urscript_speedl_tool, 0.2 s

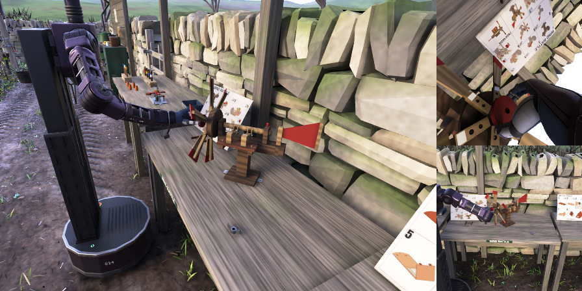R -66 383 1021, 92 -1 -40, 40 -1 92, 48, tips 12 9 105, 20 69 105, 5 70 105, -8 35 47, -18 35 43. Base. Camera 617, 1 44 90, 100 -3 0

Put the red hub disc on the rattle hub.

speedl(in_tool([-0.004, 0.001, 0.025, 0.00, 0.00, 0.00]), a=5)
rq_move(150)
set_thumb([0.000, 0.000, 0.000])
set_index([0.000, 0.000, 0.000])
set_middle([0.000, 0.000, 0.000])
set_ring([0.000, 0.000, 0.000])
set_little([0.000, 0.000, 0.000])
set_base([0.000, 0.000, 0.00])
